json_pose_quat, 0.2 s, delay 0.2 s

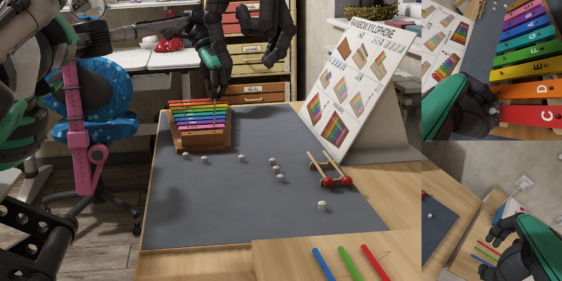R 504 -262 299, 0 0 -100, 100 0 0, 36, tips 15 21 124, 24 73 125, 6 72 125, -10 40 66, -21 39 60. L 494 597 66, 0 0 -100, -50 86 0, 3, tips 16 -39 123, 24 -56 124, 5 -57 124, -10 -43 56, -22 -42 51. Camera 434 -939 403, 3 96 -29, 100 -4 -5
{"right": {"position": [0.504, -0.262, 0.299], "rotation": [0.000, -0.707, -0.707, -0.001], "gripper": 0.036, "thumb": [0.015, 0.021, 0.124], "index": [0.024, 0.073, 0.125], "middle": [0.006, 0.072, 0.125], "ring": [-0.010, 0.040, 0.066], "little": [-0.021, 0.039, 0.060]}, "left": {"position": [0.494, 0.597, 0.066], "rotation": [0.001, -0.261, 0.965, 0.001], "gripper": 0.003, "thumb": [0.016, -0.039, 0.123], "index": [0.024, -0.056, 0.124], "middle": [0.005, -0.057, 0.124], "ring": [-0.010, -0.043, 0.056], "little": [-0.022, -0.042, 0.051]}}

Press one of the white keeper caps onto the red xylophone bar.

{"right": {"position": [0.505, -0.261, 0.299], "rotation": [0.000, -0.707, -0.707, 0.000], "thumb": [0.015, 0.022, 0.124], "index": [0.024, 0.072, 0.125], "little": [-0.021, 0.040, 0.060]}, "left": {"position": [0.494, 0.597, 0.068], "rotation": [-0.002, -0.260, 0.966, 0.002], "gripper": 0.000, "thumb": [0.016, -0.044, 0.120], "index": [0.023, -0.055, 0.124], "middle": [0.006, -0.056, 0.122], "ring": [-0.010, -0.042, 0.059], "little": [-0.021, -0.040, 0.054]}}
